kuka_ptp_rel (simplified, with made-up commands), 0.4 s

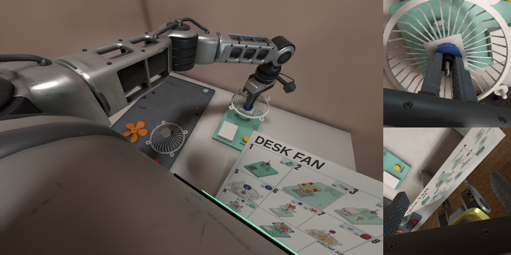R joints 157 56 -121 107 -49 107 -97, 325 -270 456, 0 0 -100, -58 -82 0, 110. L joints 82 5 -93 53 86 -82 -68, 550 30 116, 0 0 -100, -89 45 1, 15. Torso joints 433. Base. Head 32 57. Camera 99 37 513, 46 29 -84, 53 -85 0

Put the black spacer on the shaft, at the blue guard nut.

R: PTP_REL {A1 0.00, A2 -0.06, A3 0.02, A4 -0.14, A5 0.03, A6 0.07, A7 -0.06}
L: PTP_REL {A1 0.05, A2 -0.11, A3 0.01, A4 -0.14, A5 0.03, A6 -0.09, A7 -0.06}
L: GRIP(29.9)
